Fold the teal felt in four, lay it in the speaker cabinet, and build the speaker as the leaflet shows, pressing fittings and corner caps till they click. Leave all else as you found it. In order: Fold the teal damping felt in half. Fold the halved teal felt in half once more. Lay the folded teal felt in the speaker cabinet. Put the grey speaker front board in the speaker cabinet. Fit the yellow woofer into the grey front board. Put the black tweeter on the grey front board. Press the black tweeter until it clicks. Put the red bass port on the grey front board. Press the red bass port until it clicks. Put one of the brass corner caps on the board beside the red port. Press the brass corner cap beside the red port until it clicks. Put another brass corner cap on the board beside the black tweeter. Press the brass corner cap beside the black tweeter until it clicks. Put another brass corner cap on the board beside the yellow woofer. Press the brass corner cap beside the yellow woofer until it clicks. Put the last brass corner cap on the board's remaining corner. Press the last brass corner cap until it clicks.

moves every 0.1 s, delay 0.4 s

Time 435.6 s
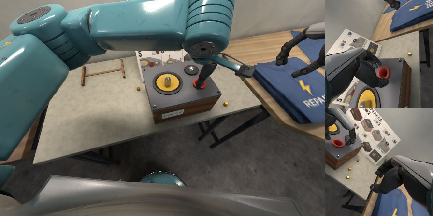C559 R587554315500600500473500596035t515522624i521571625m504572626e634529235 L533571319500600499450500413048t515485624i521422625m504422625e448533309

Lt500497500i500504500m500505500
Lt500497501
Lt500496500i500504500m500504500
Lt500496500i500504500
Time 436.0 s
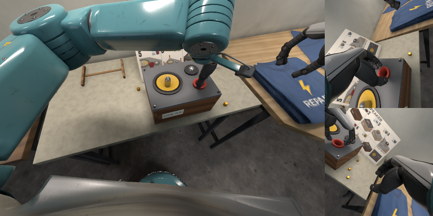C559 R587554315500600500473500596035t515522624i521571625m504572626e634529235 L533571319500600499450500413037t515479624i521427625m504426625e448533309

Lt500494499m500502500
L500501500t500499500i500501500
L500504500t500496499i500503499m500502499
L500507500t501490497i500507498m500504498
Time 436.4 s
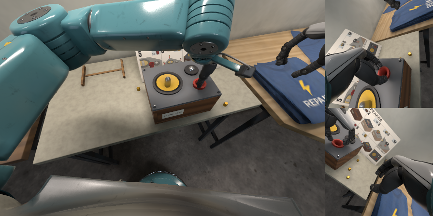C559 R587554315500600500473500596035t515522624i521571625m504572626e634529235 L533571319500600499450500413030t515476624i521430625m504431625e448533309

L499507500t500501500i500499500m500500501
L499507500i500497501m500499501
L500509500t499507502i500495502
L500512500t499508502i500495502m500497501
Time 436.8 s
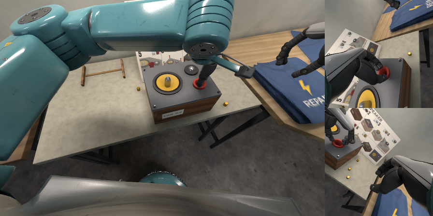C559 R587554315500600500473500596035t515522624i521571625m504572626e634529235 L533572319500600499450499413024t515472624i521434625m504433625e448534309

L499513500t499509503i500494502m500496502
L499513500t499510503
Lt499511503i500493502m500496502
Lt499512503i500493502
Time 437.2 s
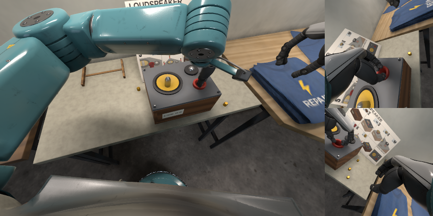C559 R587554315500600500473500596035t515522624i521571625m504572626e634529236 L533573320501600500450501413016t516468623i521437624m504436624e448535309

Lt499513502i500492501
Lt498514502m500495501
Lt498515502i500492501
Rt500497501i499505502m500496498 Lt498516503i500493502m499495502
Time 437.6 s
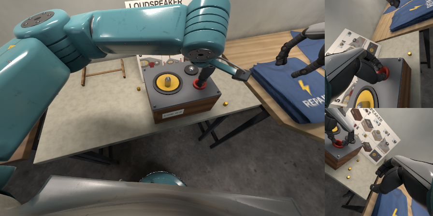C559 R587554315500600500473500596035t515522624i521571625m504572626e634529236 L533573320501600500450501413018t516468624i521436625m504434625e448535309

Rt500486502i498516503m500483486 Lt498516503
Rt500475500i496527500m501474468 Lt498517502i500502500
Rt500471498i495527497m502477459 Lt498518502i500505499
Rt500478497i496519496m502489468 Li500505499
Rm501498480 Lt498519502i500503499m500496502
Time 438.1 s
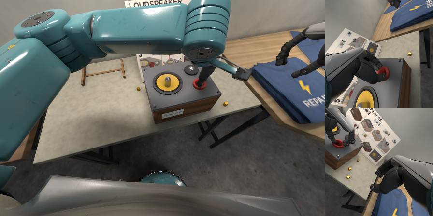C559 R587554315500600500473500596037t515520625i521574626m504569624e634529236 L533573320501600500450500413024t515469624i521428627m504433625e448535309

Rm500499491
Rm500500495 Lt498520502
Rt500502501i500497501 L498513498t498523501i500498500m500493502
R498503501500496500500t500507501i499492501 L498507498t499527500i500495500m500489501
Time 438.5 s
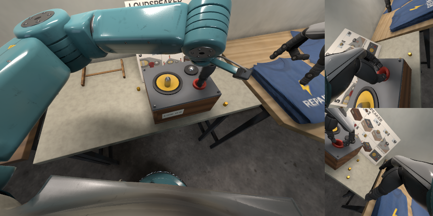C559 R587554315500600500473500596066t515492624i516603625m506543584e634529236 L533573320501600500450500413022t515470624i521432626m504434625e448535309

R496505502500491500500t500511501i499489501 L497500498t499528500m500488501
R495508502500487500500t500513501i500488501 L496488499t500507500m500489502
R493509501500483500500i500487500 L493479501t501489500m500492501
R492510500500481500500i500487500 L477480502t501484500m500502500
